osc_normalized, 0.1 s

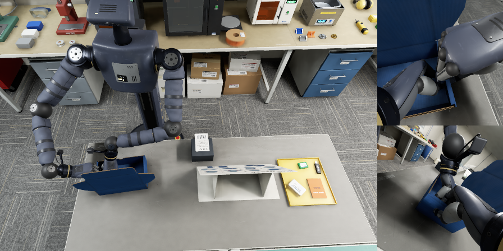R 507 -149 57, -10 33 -94, -27 90 35, 0, tips 20 39 122, 16 58 124, 7 44 63, -10 43 56, -22 42 51. L 504 -132 17, -2 -51 -86, -92 -33 22, 0, tips 11 -44 123, 17 -50 125, 6 -44 66, -9 -40 58, -21 -40 53. Base. Camera 934 361 1186, -56 -4 -83, -7 100 0

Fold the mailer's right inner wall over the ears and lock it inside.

[-0.001, 0.002, -0.002, -0.005, -0.002, 0.002, 1.00, 0.000, 0.000, 0.000, 0.000, 0.000, 0.000, 0.000, 0.000, 0.000, 0.000, 0.000, 0.000, 0.000, 0.000, 0.000, 0.000, 0.000, 0.000, 0.000, 0.000, 0.000, 1.00, 0.000, 0.000, 0.000, 0.000, 0.000, 0.000, 0.000, 0.000, 0.000, 0.000, 0.000, 0.000, 0.000, 0.000, 0.000, 0.000, 0.000, 0.000]
